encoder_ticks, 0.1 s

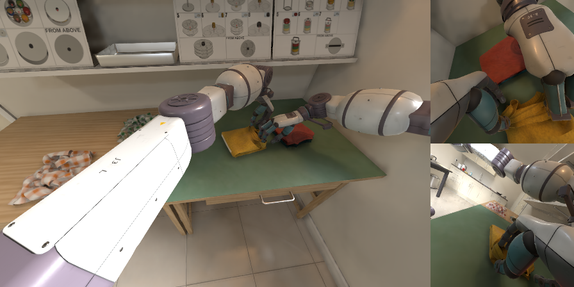R joints -60 113 70 86 157 -61 -98, 693 -344 834, 1 38 -92, 6 92 38, 37, tips 21 30 153, 30 87 155, 6 87 155. L joints 113 -21 -84 27 86 -73 -27, 822 -327 834, -10 36 -93, -26 89 37, 37, tips 21 -30 154, 30 -86 155, 5 -87 155. Torso joints 370. Base. Head -9 46. Camera 235 -12 1321, 69 -10 -72, -15 -99 0
1366,3337,2849,3024,3830,1354,938,37,21,30,153,30,87,155,6,87,155,3339,1810,1088,2358,3022,1214,1740,37,21,-30,154,30,-86,155,5,-87,155,370,0,0,2048,1950,2569

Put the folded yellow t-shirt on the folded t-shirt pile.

1378,3330,2845,3038,3818,1365,954,38,21,28,153,30,88,155,6,88,154,3341,1824,1091,2384,3022,1215,1750,37,21,-29,154,30,-87,155,5,-88,155,370,0,0,2048,1949,2569
